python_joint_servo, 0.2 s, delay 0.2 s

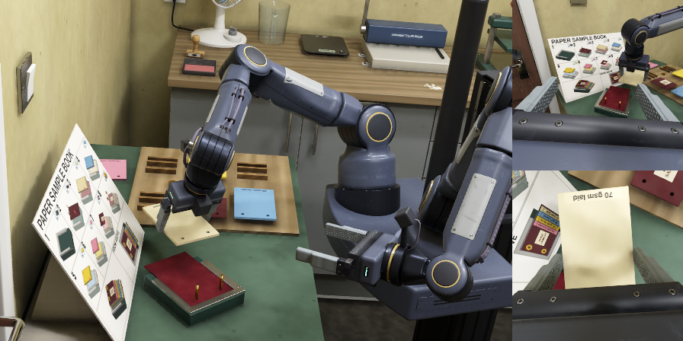R joints -4 66 47 75 -78 97 139, 537 -55 105, 10 -43 -90, -97 -24 0, 99. L joints 52 11 -1 116 72 84 33, 405 326 270, 69 -72 -7, -72 -68 -9, 110. Torso joints 534. Base. Camera 920 1366 966, -32 -84 -44, -95 31 9
right.servo_j([-0.068, 1.147, 0.814, 1.306, -1.358, 1.698, 2.419])
right.gripper.move(0.099)
left.servo_j([0.915, 0.186, -0.009, 2.024, 1.253, 1.469, 0.581])
left.gripper.move(0.110)
torso.move(0.534)
base.move(0.000, 0.000, 0.000)

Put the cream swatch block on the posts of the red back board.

right.servo_j([-0.289, 1.303, 0.800, 1.042, -1.389, 1.728, 2.313])
right.gripper.move(0.088)
